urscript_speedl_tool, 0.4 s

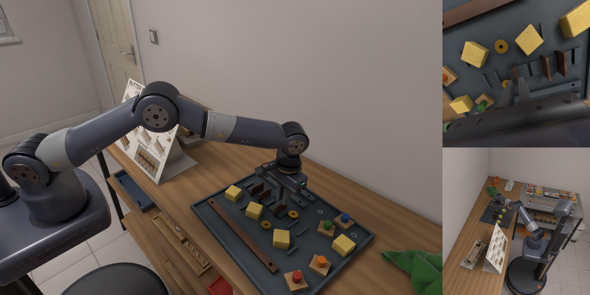R 187 572 550, 3 100 2, -58 0 81, 12. Base. Camera 649, 0 57 82, 100 0 0

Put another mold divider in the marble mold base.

speedl(in_tool([0.001, 0.005, 0.000, 0.00, 0.00, 0.00]), a=5)
rq_move(227)
set_base([0.000, 0.000, 0.000])
